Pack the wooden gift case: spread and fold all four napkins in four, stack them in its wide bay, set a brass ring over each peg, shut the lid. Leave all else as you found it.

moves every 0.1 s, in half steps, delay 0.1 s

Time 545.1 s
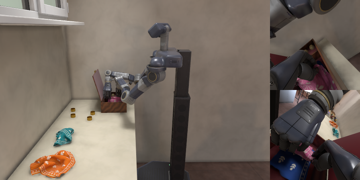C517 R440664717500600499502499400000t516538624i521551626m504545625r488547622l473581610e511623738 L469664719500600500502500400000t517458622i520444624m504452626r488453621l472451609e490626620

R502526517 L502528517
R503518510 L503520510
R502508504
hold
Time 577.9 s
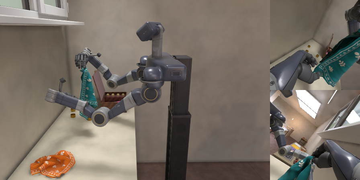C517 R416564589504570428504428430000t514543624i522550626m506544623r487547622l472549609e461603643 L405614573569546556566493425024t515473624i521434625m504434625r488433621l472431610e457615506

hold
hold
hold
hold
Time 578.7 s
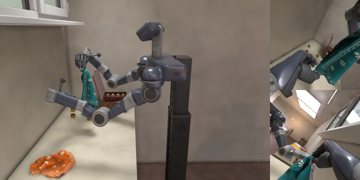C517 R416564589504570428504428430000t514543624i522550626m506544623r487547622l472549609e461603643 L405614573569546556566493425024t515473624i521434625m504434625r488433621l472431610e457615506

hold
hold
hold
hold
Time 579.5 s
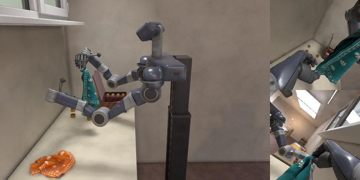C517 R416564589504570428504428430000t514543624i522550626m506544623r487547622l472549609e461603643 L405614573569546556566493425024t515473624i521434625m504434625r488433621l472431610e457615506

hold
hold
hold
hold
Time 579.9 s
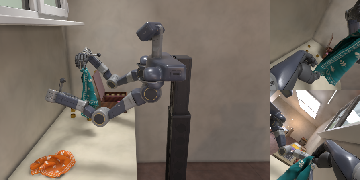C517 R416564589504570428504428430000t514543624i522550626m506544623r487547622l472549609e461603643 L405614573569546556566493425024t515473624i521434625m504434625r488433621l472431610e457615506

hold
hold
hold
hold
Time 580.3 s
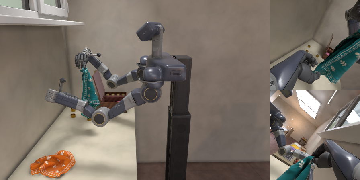C517 R416564589504570428504428430000t514543624i522550626m506544623r487547622l472549609e461603643 L405614573569546556566493425024t515473624i521434625m504434625r488433621l472431610e457615506

hold
hold
hold
hold
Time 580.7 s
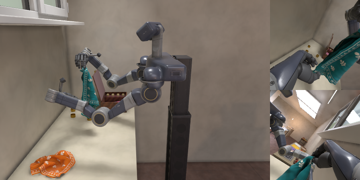C517 R416564589504570428504428430000t514543624i522550626m506544623r487547622l472549609e461603643 L405614573569546556566493425024t515473624i521434625m504434625r488433621l472431610e457615506

hold
hold
L502500499500502500500
L503500501500504500500
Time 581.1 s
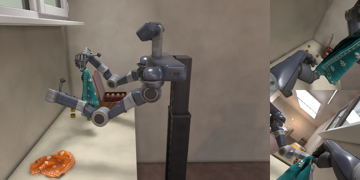C517 R416564589504570428504428430000t514543624i522550626m506544623r487547622l472549609e461603643 L405614573569546556566493425024t515473624i521434625m504434625r488433621l472431610e457615506

L505500504502506499500
L505502509502508499500
L506504511502510499500
L507504512503510496500
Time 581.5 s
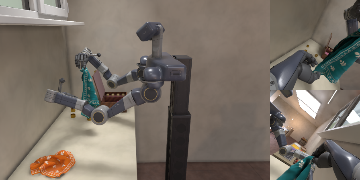C517 R416564589504570428504428430000t514543624i522550626m506544623r487547622l472549609e461603643 L405615575572545553562493422024t515473624i521434625m504434625r488433621l472431610e455612508

L508504514503510496500
L511506517501510497500
L516506517501510497500
L518506517504510498500
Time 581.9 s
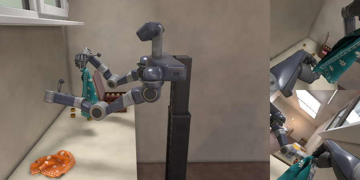C517 R416564589504570428504428430000t514543624i522550626m506544623r487547622l472549609e461603643 L406616578577543547555493417024t515473624i521434625m504434625r488433621l472431610e454608511

L517504516504510498500
L518504513
L516502509500504500500
L514502504500504500500
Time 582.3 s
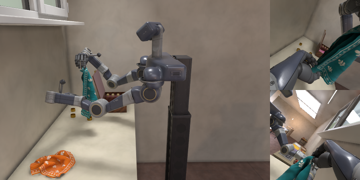C517 R416564589504570428504428430000t514543624i522550626m506544623r487547622l472549609e461603643 L410618582580541543550493414024t515473624i521434625m504434625r488433621l472431610e454607514

L510500502
hold
hold
hold
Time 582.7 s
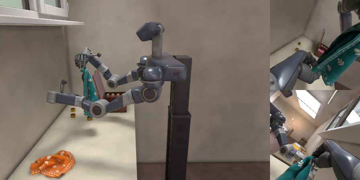C517 R416564589504570428504428430000t514543624i522550626m506544623r487547622l472549609e461603643 L411618582581541542549493413024t515473624i521434625m504434625r488433621l472431610e454607514

hold
hold
hold
hold
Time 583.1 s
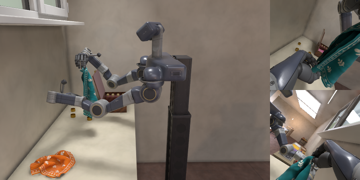C517 R416564589504570428504428430000t514543624i522550626m506544623r487547622l472549609e461603643 L411618582581541542549493413024t515473624i521434625m504434625r488433621l472431610e454607514

hold
hold
hold
hold
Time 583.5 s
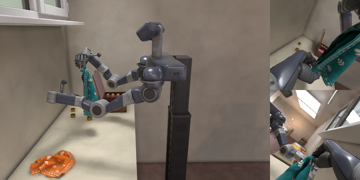C517 R416564589504570428504428430000t514543624i522550626m506544623r487547622l472549609e461603643 L411618582581541542549493413024t515473624i521434625m504434625r488433621l472431610e454607514

hold
hold
L505498497
L508498498
L513500500
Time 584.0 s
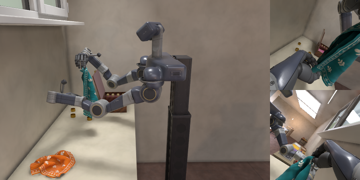C517 R416564589504570428504428430000t514543624i522550626m506544623r487547622l472549609e461603643 L411618582581541542549493413024t515473624i521434625m504434625r488433621l472431610e454608514

L518498500
L521498498
L522498495
L520498491
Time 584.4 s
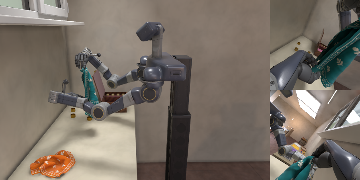C517 R416564589504570428504428430000t514543624i522550626m506544623r487547622l472549609e461603643 L414618583581541542549493413024t515473624i521434625m504434625r488433621l472431610e457613513

L519498490
L513498486
L506498486
L504498486
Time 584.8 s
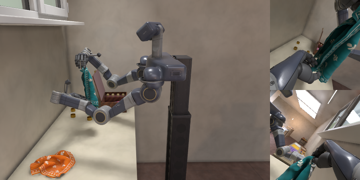C517 R416564589504570428504428430000t514543624i522550626m506544623r487547622l472549609e461603643 L417618581581541542549493413024t515473624i521434625m504434625r488433621l472431610e459616512

L504498491
L503498494
hold
hold
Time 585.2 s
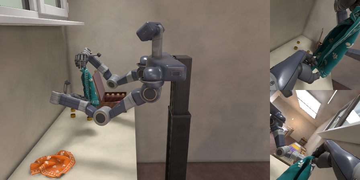C517 R416564589504570428504428430000t514543624i522550626m506544623r487547622l472549609e461603643 L417618579581541542549493413024t515473624i521434625m504434625r488433621l472431610e459617511

hold
hold
hold
hold
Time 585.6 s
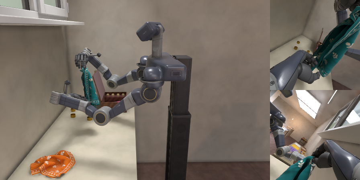C517 R416564589504570428504428430000t514543624i522550626m506544623r487547622l472549609e461603643 L417618579581541542549493413024t515473624i521434625m504434625r488433621l472431610e459617511

hold
hold
hold
hold
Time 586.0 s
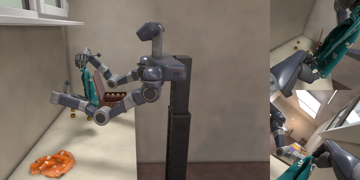C517 R416564589504570428504428430000t514543624i522550626m506544623r487547622l472549609e461603643 L417618579581541542549493413024t515473624i521434625m504434625r488433621l472431610e459617511

hold
hold
hold
hold
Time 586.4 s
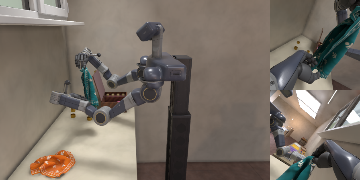C517 R416564589504570428504428430000t514543624i522550626m506544623r487547622l472549609e461603643 L417618579581541542549493413024t515473624i521434625m504434625r488433621l472431610e459617511

hold
hold
hold
hold
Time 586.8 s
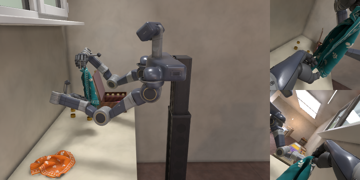C517 R416564589504570428504428430000t514543624i522550626m506544623r487547622l472549609e461603643 L417618579581541542549493413024t515473624i521434625m504434625r488433621l472431610e459617511

L502494499
L503488501
L502482504
L503478505
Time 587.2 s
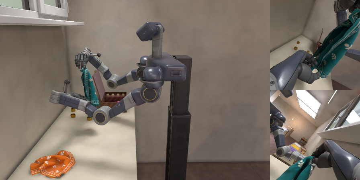C517 R416564589504570428504428430000t514543624i522550626m506544623r487547622l472549609e461603643 L417616580581541542549493413024t515473624i521434625m504434625r488433621l472431610e458616512

L502474508
L503474510
L502486508
L503502505
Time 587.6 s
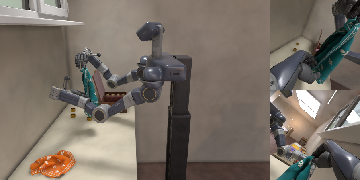C517 R416564589504570428504428430000t514543624i522550626m506544623r487547622l472549609e461603643 L417611582581541542549493413024t515473624i521434625m504434625r488433621l472431610e457613513

L504516503
L504524498
L503526496
L503522496
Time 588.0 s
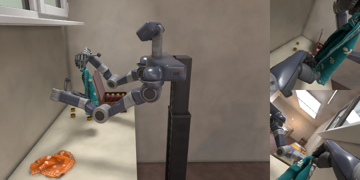C517 R416564589504570428504428430000t514543624i522550626m506544623r487547622l472549609e461603643 L417616583581541542549493413024t515473624i521434625m504434625r488433621l472431610e458615513

L504516498
L504510498
L503506496
hold
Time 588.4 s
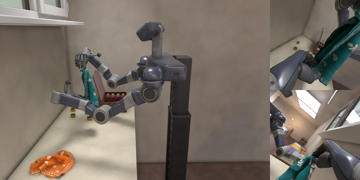C517 R416564589504570428504428430000t514543624i522550626m506544623r487547622l472549609e461603643 L417619583581541542549493413024t515473624i521434625m504434625r488433621l472431610e458616513

hold
hold
hold
hold
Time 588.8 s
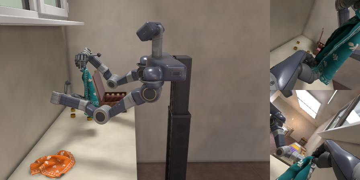C517 R416564589504570428504428430000t514543624i522550626m506544623r487547622l472549609e461603643 L417619582581541542549493413024t515473624i521434625m504434625r488433621l472431610e458616513

hold
hold
L504498498
hold
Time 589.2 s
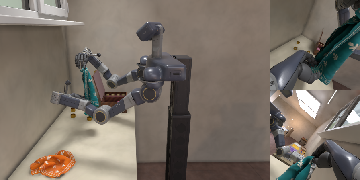C517 R416564589504570428504428430000t514543624i522550626m506544623r487547622l472549609e461603643 L417619582581541542549493413024t515473624i521434625m504434625r488433621l472431610e458616513

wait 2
L504494498
L504490500
L506486503
L507482505
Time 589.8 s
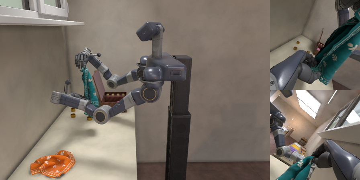C517 R416564589504570428504428430000t514543624i522550626m506544623r487547622l472549609e461603643 L417618583581541542549493413024t515473624i521434625m504434625r488433621l472431610e458615513

L510478506
L512480505
L513490502
L512502501
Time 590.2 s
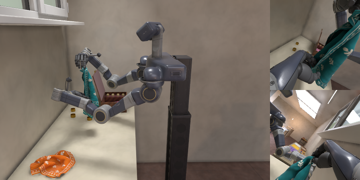C517 R416564589504570428504428430000t514543624i522550626m506544623r487547622l472549609e461603643 L418614584581541542549493413024t515473624i521434625m504434625r488433621l472431610e459616514

L506512499
L504516498
L503514496
L503508496
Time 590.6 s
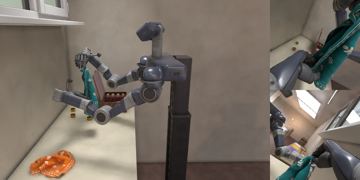C517 R416564589504570428504428430000t514543624i522550626m506544623r487547622l472549609e461603643 L419617585581541542549493413024t515473624i521434625m504434625r488433621l472431610e460617514

hold
L504500498
hold
hold
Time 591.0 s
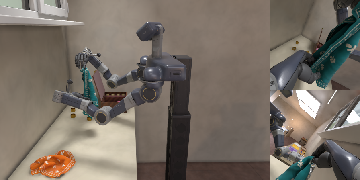C517 R416564589504570428504428430000t514543624i522550626m506544623r487547622l472549609e461603643 L419618585581541542549493413024t515473624i521434625m504434625r488433621l472431610e460617514

hold
hold
hold
hold
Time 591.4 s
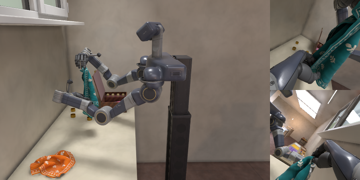C517 R416564589504570428504428430000t514543624i522550626m506544623r487547622l472549609e461603643 L419618585581541542549493413024t515473624i521434625m504434625r488433621l472431610e460617514

hold
hold
hold
L503498496t500495500i500505500m500505500r500505500l500506500
L502500495
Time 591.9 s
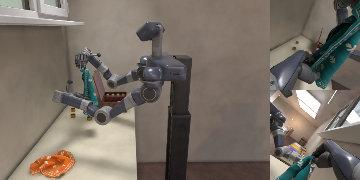C517 R416564589504570428504428430000t514543624i522550626m506544623r487547622l472549609e461603643 L419618585581541542549493413023t515472624i521434626m504435625r488434621l472432610e460617514

Li500506500m500505500l500506500
Lt500496500i500506500m500505500r500505500l500506500
L503498496t500496500i500506500m500505500r500505500l500506500
Lt500496500i500506500m500505500r500505500l500506500
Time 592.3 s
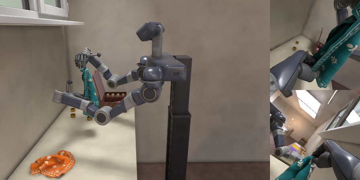C517 R416564589504570428504428430000t514543624i522550626m506544623r487547622l472549609e461603643 L419618584581541542549493413010t515466624i521442626m504441625r488440622l472441610e460617514

Lt500496500i500506500m500505500r500505500l501506500
Lt500496500i500506500m500505500r500505500l501506500
Lt500496500i500506499m500505500r500505500l500506499
Lt500495500i500507498m500505500r500505500l500505499
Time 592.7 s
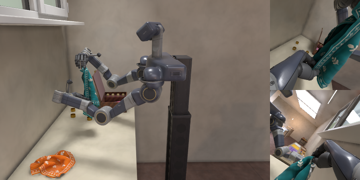C517 R416564589504570428504428430000t514543624i522550626m506544623r487547622l472549609e461603643 L419618584581541542549493413000t515462625i521448626m504447625r488446622l472448610e460617514

Lt500495500m500505500r500505500
Lt500493500m500505500r500505500
Lt500494499i500502499m500501499
Lt502481493i499510496m500505497
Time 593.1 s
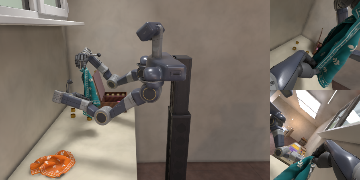C517 R416564589504570428504428430000t514543624i522550626m506544623r487547622l472549609e461603643 L419618584581541542549493413000t514461626i521449626m504451626r487452622l472451609e460617514

Lt504466484i498519492m501509495
L502498495500498500500t506457475i497525487m501512493
L501496488501496502500
L500494482500492504500
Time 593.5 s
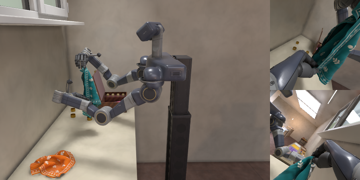C517 R416564589504570428504428430000t514543624i522550626m506544623r487547622l472549609e461603643 L419618583580541543550494414000t515459625i521448626m505452625r488453622l472451609e460618513

L497492477498490505500t506459476e504512478
L495490473499488507500
L494490472498486508500i497526487
L493490470498486508500
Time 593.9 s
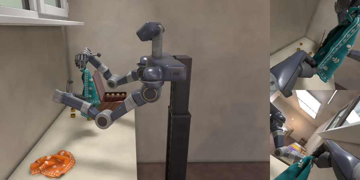C517 R416564589504570428504428430000t514543624i522550626m506544623r487547622l472549609e461603643 L417616578574546550558495419000t515459625i521448626m506452625r488453622l472451609e462622508

L493490470498486508500
L491490471498486508500
L494490472498486508500
L494490472498486508500
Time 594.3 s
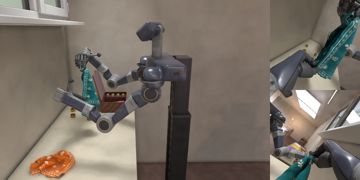C517 R416564589504570428504428430000t514543624i522550626m506544623r487547622l472549609e461603643 L414614573565551556567497425000t515459625i521448626m506452625r488453622l472451609e464625505

L494488472498486508500
L494490472497486506500
L495492478497488506500
L498494483498492505500
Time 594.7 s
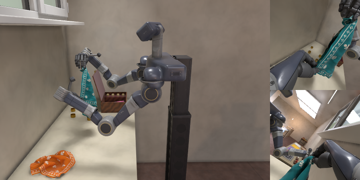C517 R416564589504570428504428430000t514543624i522550626m506544623r487547622l472549609e461603643 L412613567556556561574499433000t515459625i521448626m506452625r488453622l472451609e465627502

L500496487499494503500
hold
L501498497
hold
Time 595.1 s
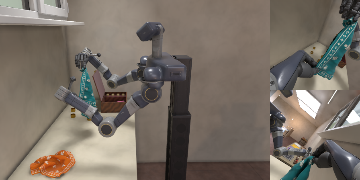C517 R416564589504570428504428430000t514543624i522550626m506544623r487547622l472549609e461603643 L412612566554557562576500435000t515459625i522448626m506452625r488453622l472451609e466628501

hold
L504498498
R503500501 L504496495499500503500
R503500505502502499500 L504492491498498505500
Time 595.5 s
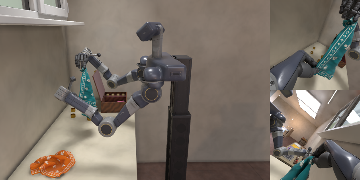C517 R416564590504570428504428430000t514543624i522550626m506544623r487547622l472549609e461603643 L412612566553557562576500435000t515459625i522448626m506452625r488453622l472451609e466628501

R503504510504502498500 L507488483498496510500
R505506513505502497500 L508484477498494513500
R505508518506502494500 L511480474497494515500
R506512520508504494500 L512476471496492518500
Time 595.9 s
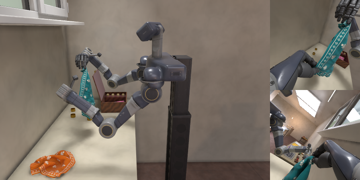C517 R416566593505572431501431428000t514543624i522550626m506544623r487547622l472549609e462603645 L413609562545563563578506438000t515459625i522448626m506452625r488453622l472451609e467629499

R506514520511504494500 L512472471497492520500
R507516517511504494500 L511470474497492520500
R506516515508504494500 L511468474495490521500
R506520515508504494500 L512468476495490521500
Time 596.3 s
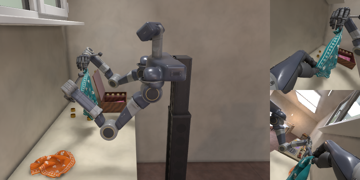C517 R416570597506576436496436423000t514543624i522550626m506544623r487547622l472549609e464603647 L414603556531571563581516443000t515459625i522448626m506452625r488453622l472451609e468630496

R505522513508504494500 L514466479494490519500
R506522511508504494500 L513466482494490519500
R506522508508506494500e512502514 L511466483494490519500
R506522506508506494500e516502517 L512464484496490518500
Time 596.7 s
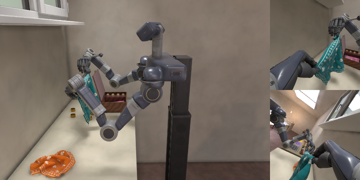C517 R417576601508580441489442420000t514543624i522551626m506544623r487547622l472549609e466604650 L416596551513578562582527449000t515459625i522448626m506452625r488453622l472451609e468630494

R505524504508504494500e513500516 L513464486496488518500
R505524502507504492500e515502515 L512464489494488519500
R507524501507506492500e513504511 L511464492494488519500
R506524499507506492500e510508506 L512464496494488519500
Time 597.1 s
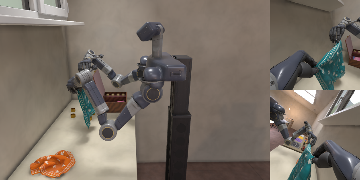C517 R418581602510582444483446417000t514543624i522551626m506544623r487547622l472549609e470605653 L417589550498581559582535455000t515458625i522448626m506452625r488453622l472451609e467628493

R504524495507504492500 L511464499493486517500
R505524493507504492500 L511464499493486517500
R505524493507506492500 L511464499495488516500
R505524493507506492500 L513466500495488516500
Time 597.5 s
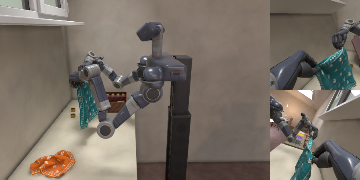C517 R419587601514584448477452415000t514543624i522551626m506544623r487547622l472549609e471607653 L418581549482582554581544461000t515458625i522448626m506453625r488453622l472451609e464625493

R506524490507506492500 L513468502493486517500
R507522487507506492500 L512466505493486517500
R506522486505506493500 L511468508493486517500
R505522484504506491500 L512468510493486517500
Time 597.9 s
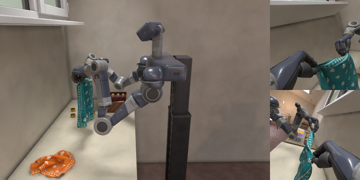C517 R419592599517586452470458414000t515543624i522551626m506544623r487547622l472549609e473610653 L420574551466581547579552467000t515458625i522448626m506453625r488453622l472451609e460621494

R504520482504506491500 L511470512493486517500
R505518479505506493500 L511472512494484514500
R507518478504506491500 L512472514494484514500
R507516478506506490500 L511474517493484517500
